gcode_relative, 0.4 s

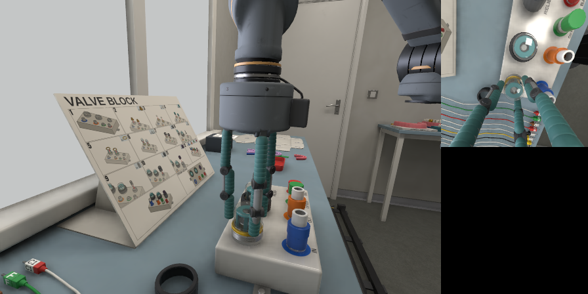R 537 227 90, -1 0 -100, -59 -81 1, 49. Camera 496 542 269, 27 -94 -22, -96 -28 3

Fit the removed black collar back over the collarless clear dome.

G91 G1 X-0.2 Y-0.3 Z8.7 A0.0 B0.0 C0.0 S56.8
